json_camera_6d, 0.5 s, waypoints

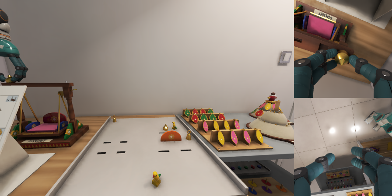R 466 0 -211, 0 98 22, -100 -2 9, 29, tips 0 -24 145, 12 23 146, -12 23 147. L -581 -84 414, 1 98 20, -93 8 -36, 20, tips 0 19 145, 12 -18 147, -12 -18 146. Base. Head 46 11. Camera 286, 0 -98 -20
{"right": {"position": [0.466, 0.000, -0.211], "rotation": [-0.093, 0.215, -0.972, -0.996, -0.020, 0.091], "gripper": 0.029, "thumb": [0.000, -0.024, 0.145], "index": [0.012, 0.023, 0.146], "middle": [-0.012, 0.023, 0.147]}, "left": {"position": [-0.581, -0.084, 0.414], "rotation": [0.364, 0.183, -0.913, -0.932, 0.077, -0.356], "gripper": 0.020, "thumb": [0.000, 0.019, 0.145], "index": [0.012, -0.018, 0.147], "middle": [-0.012, -0.018, 0.146]}, "base": [0.000, 0.000, 0.000], "head": [0.798, 0.200]}

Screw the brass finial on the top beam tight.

{"right": {"position": [0.466, 0.001, -0.211], "rotation": [-0.093, 0.215, -0.972, -0.996, -0.020, 0.091], "gripper": 0.030, "thumb": [0.000, -0.024, 0.146], "index": [0.012, 0.023, 0.146], "middle": [-0.012, 0.023, 0.147]}, "left": {"position": [-0.580, -0.084, 0.416], "rotation": [-0.727, 0.134, -0.673, -0.687, -0.140, 0.713], "gripper": 0.001, "thumb": [0.000, -0.002, 0.136], "index": [0.012, 0.001, 0.140], "middle": [-0.012, -0.004, 0.140]}, "base": [0.000, 0.000, 0.000], "head": [0.796, 0.200]}
